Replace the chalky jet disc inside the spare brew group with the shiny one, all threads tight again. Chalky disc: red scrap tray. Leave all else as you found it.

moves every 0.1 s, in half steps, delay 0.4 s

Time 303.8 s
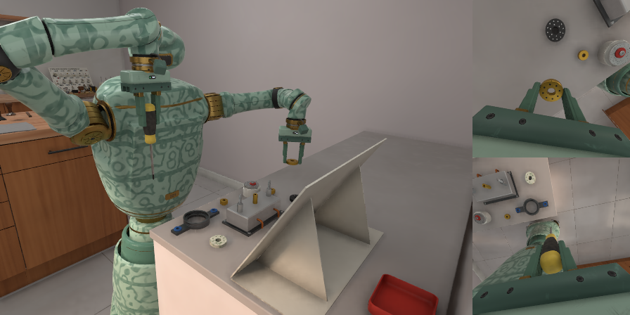C518 R445537431500600500435500424029e388497390 L553582497500600499401500514043e549533569

L440498408
L440498408
L438498408
L440498410
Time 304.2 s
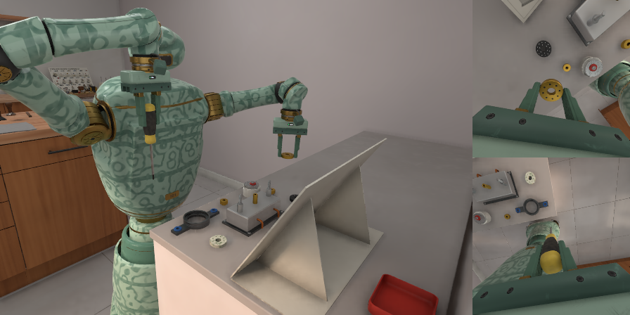C518 R445537431500600500435500424029e388497390 L545575484500600501401500514043e552527555

L440498410
L440500410
L443502416
L457510436
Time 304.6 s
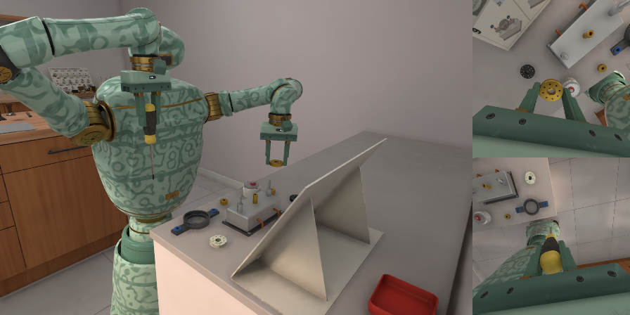C518 R445537431500600500435500424029e388497390 L532575465500600501401500514043e552523533

L472520459
L486532479
L493540491
L498540498
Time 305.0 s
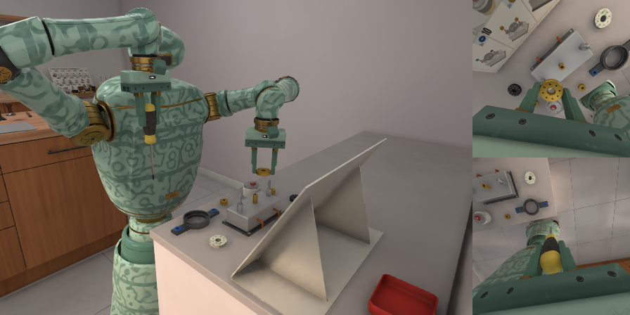C518 R445537431500600500435500424029e388497390 L521575446501600501401500514043e546520513

L500530500
L500516502
hold
hold
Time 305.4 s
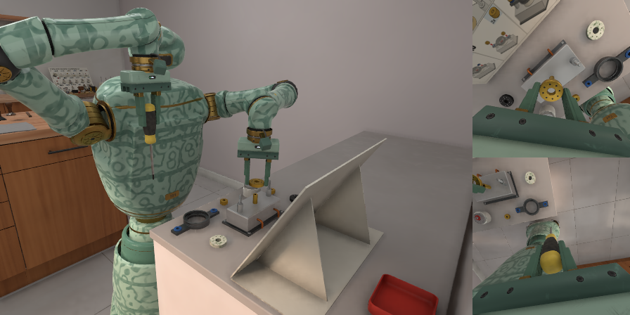C518 R445537431500600500435500424029e388497390 L517582440500600500401500514043e544524506

L500498500
hold
hold
hold
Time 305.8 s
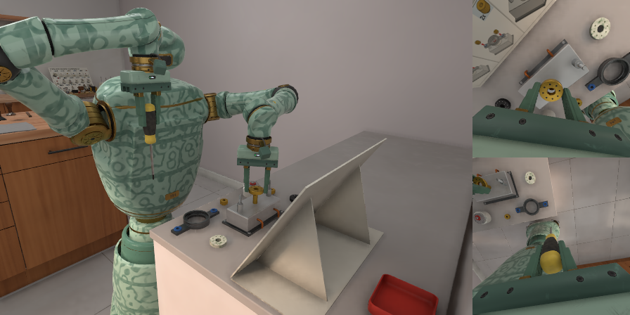C518 R445537431500600500435500424029e388497390 L516586440500600500401500514043e544527506

L498500500
L498504500
L498508500500500502500
L498510502
L500508502
L500508500
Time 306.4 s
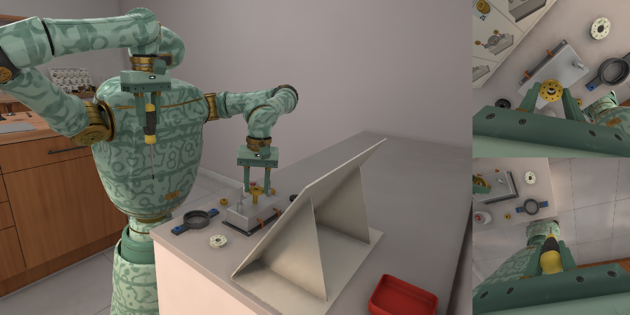C518 R445537431500600500435500424029e388497390 L516587440500600500401500514043e544527506

L500510500
L500514500
L500510500
L500508500
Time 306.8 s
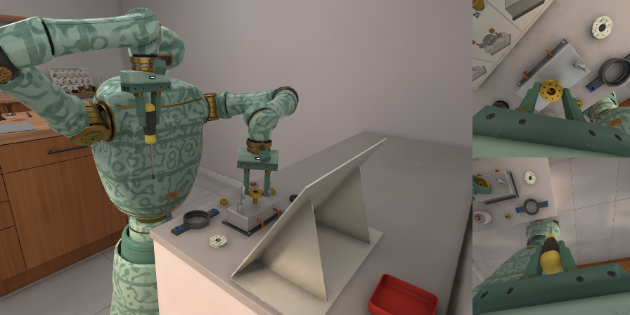C518 R445537431500600500435500424029e388497390 L516589440499600500401499514043e545529506

L500508500
L500510500
L500510500
L500510500
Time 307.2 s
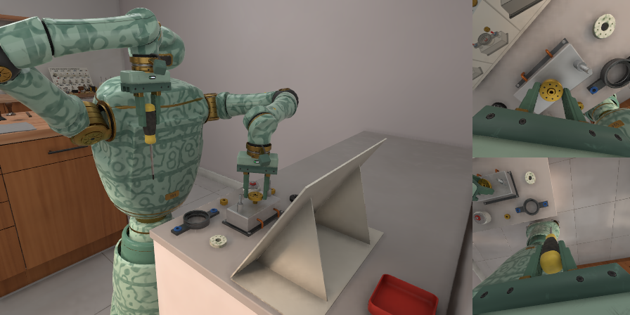C518 R445537431500600500435500424029e388497390 L516591440499600500401499514043e545530505

L500510500
L500508500
L500506500
hold
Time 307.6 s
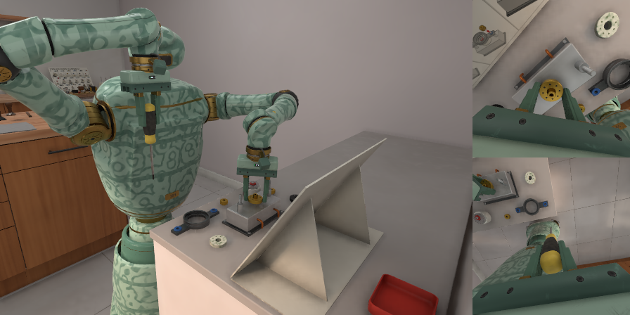C518 R445537431500600500435500424029e388497390 L516594440499600500401499514043e545532505

hold
hold
L500498500
hold
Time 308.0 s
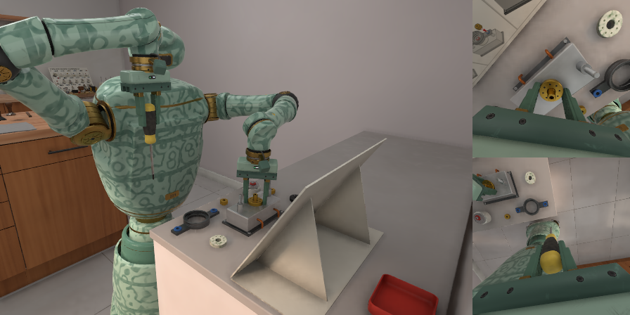C518 R445536431500600500435500424029e388497390 L516595440500600500401500514043e545533505

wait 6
L500500500500500500514
hold
hold
L498498502
L498492502
L500474500
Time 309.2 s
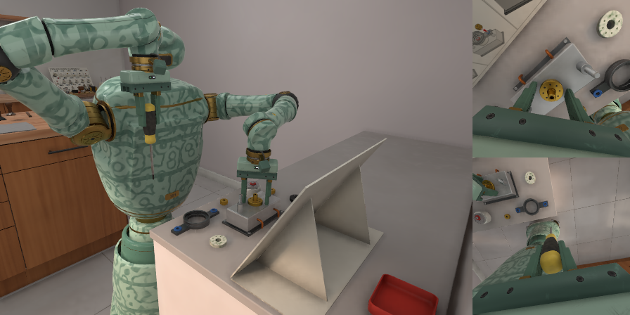C518 R445537431500600500435500424029e388497390 L516595440499600500401499514057e545533505

L500450500
L502422502
L509410509500500498512
L533432529
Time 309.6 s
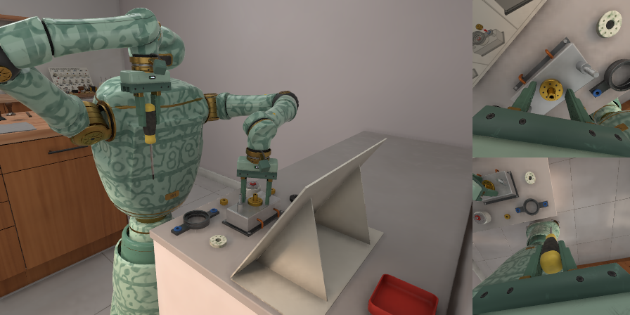C518 R445537431500600500435500424029e388497390 L516594440499600500401499515057e545532505

L559462548
L577486562
L586496567
L588500569
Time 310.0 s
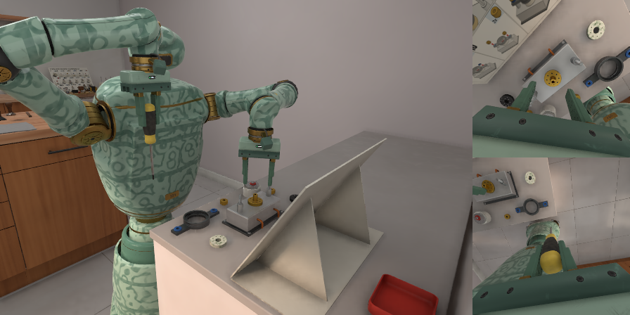C518 R445537431500600500435500424029e388497390 L518579441500600500401500514069e544523507

L586500569
L584504570
L577514562
L555542544
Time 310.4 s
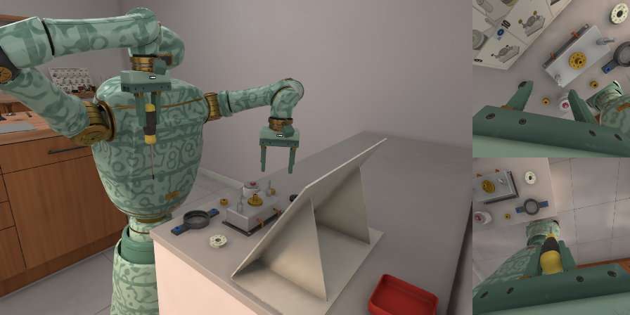C518 R445537431500600500435500424029e388497390 L534576454500600500401500514069e550522522

L533568527
L513582511
L502580504
L498562500
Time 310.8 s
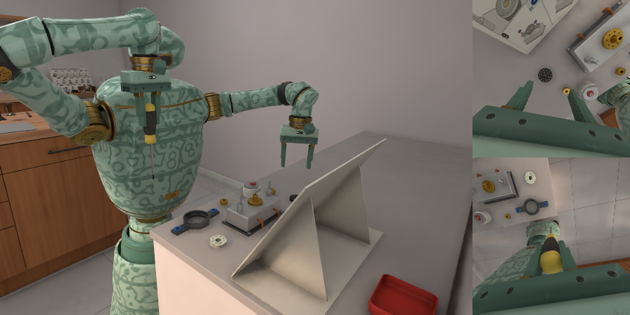C518 R445536431500600500435500424029e388497390 L551578467500600500401500514069e553526538

L498538500
L500516500
hold
hold
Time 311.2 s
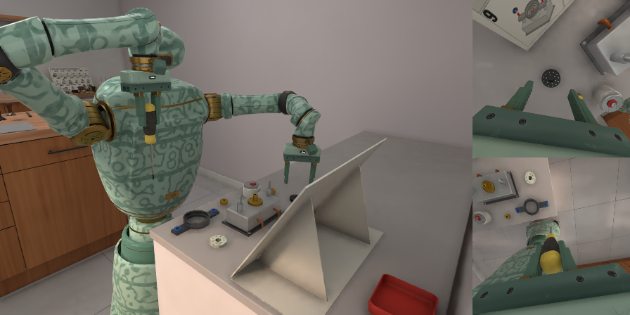C518 R445537431500600500435500424029e388497390 L554595470500600500401499515069e554536541

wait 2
L498514500
L498530500
L500536500
L500534498
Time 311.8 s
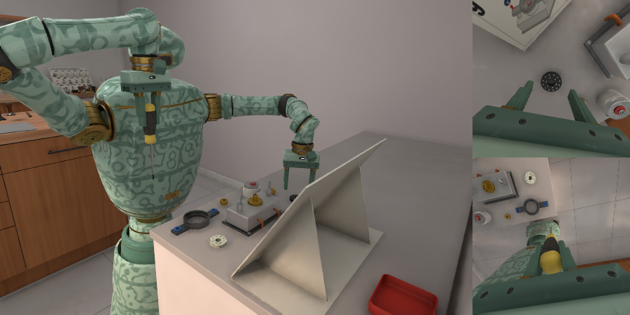C518 R445537431500600500435500424029e388497390 L554598470500600500401500515069e555539541

L498528500
L498520500
L500510500
hold
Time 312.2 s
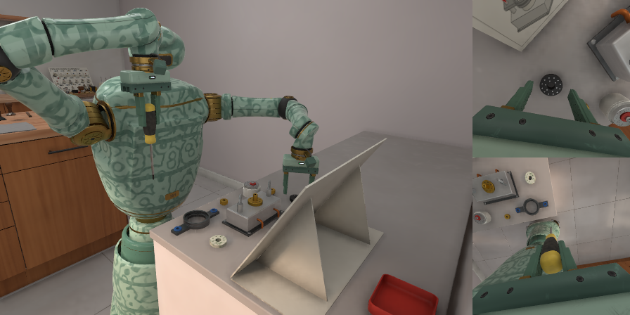C518 R445537431500600500435500424029e388497390 L554603469500600500401500515069e555541541

hold
L500498502500498500493
hold
L500498502500500500493
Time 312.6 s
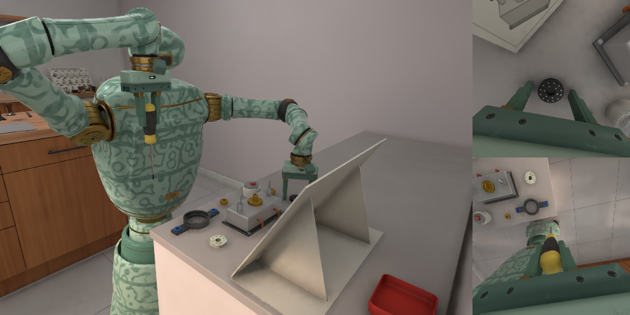C518 R445537431500600500435500424029e388497390 L554608469500600500401500515069e555544540

hold
L498500500500500500493
hold
L498498500500500500493
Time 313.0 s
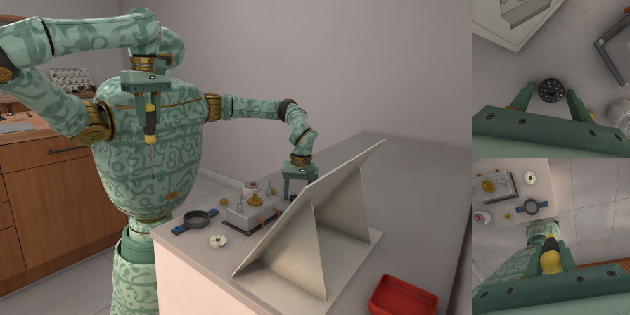C518 R445537431500600500435500424029e388497390 L554608469500600500401500514062e555544540

L500498500
hold
hold
L498500500498500498493
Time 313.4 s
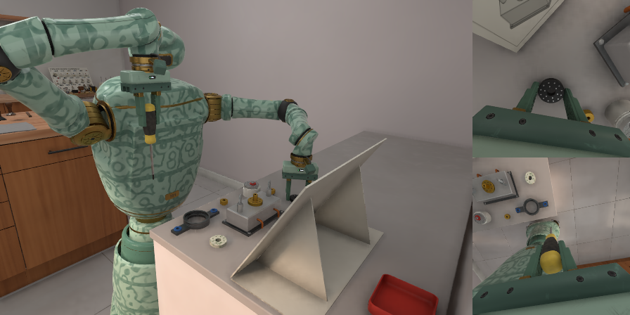C518 R445537431500600500435500424029e388497390 L554608469500600500401500514048e555544540

hold
L500498502500500500500
hold
hold
